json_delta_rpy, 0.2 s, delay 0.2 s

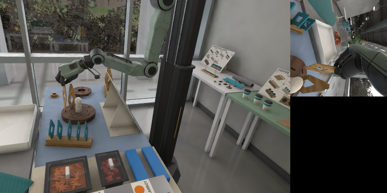R 606 -141 1009, 19 -61 -77, 98 17 10, 0, tips 19 46 148, 30 63 150, 8 63 150, -13 52 67. Base. Camera 815 974 1486, -52 -73 -44, -84 53 11

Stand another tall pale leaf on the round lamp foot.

{"arm": {"position": {"x": -9.3, "y": 2.7, "z": -4.4}, "rotation": {"roll": -0.5, "pitch": 0.2, "yaw": 1.6}}}
